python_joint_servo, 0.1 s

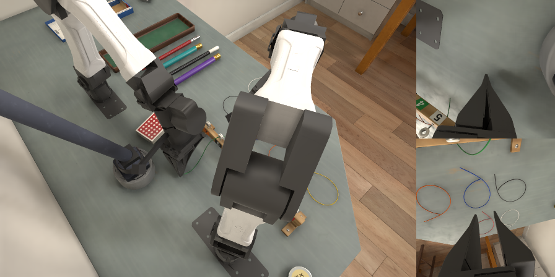R joints 29 1 103 60 84 23, 310 -121 125, 19 23 -95, -14 97 20, 26. L joints 78 10 122 25 86 88, 83 -87 25, 2 -40 -92, -15 90 -40, 0. Camera -31 -334 647, 33 39 -86, 76 -65 0
right.servo_j([0.507, 0.015, 1.799, 1.043, 1.466, 0.402])
right.gripper.move(0.026)
left.servo_j([1.369, 0.178, 2.121, 0.434, 1.507, 1.541])
left.gripper.move(0.000)

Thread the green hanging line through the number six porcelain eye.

pass
